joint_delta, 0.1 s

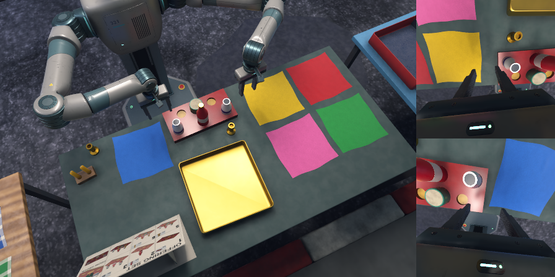R joints 98 21 -101 123 -88 78 -79, 451 -30 123, 0 1 -100, -1 -100 -1, 90. L joints 83 63 -76 112 90 -98 53, 538 377 161, -1 0 -100, 7 -100 0, 56. Torso joints 678. Base. Camera 1146 -39 1274, -38 13 -92, 41 91 -4

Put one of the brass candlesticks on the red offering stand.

R507584495544501509460500 L517462490445493498476500 T495 B500500500
